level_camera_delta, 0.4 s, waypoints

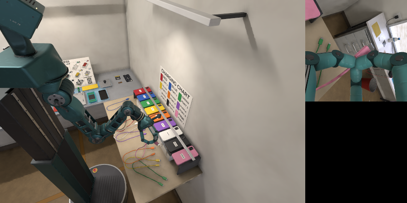R 36 722 467, 48 56 -68, -55 -41 -73, 0, tips 0 -9 136, 5 3 134, -8 5 137. Base. Camera 1016, 2 67 75, 100 -3 0

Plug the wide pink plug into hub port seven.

R495430465475517485499t500512491i488493490m516491486 B500500500
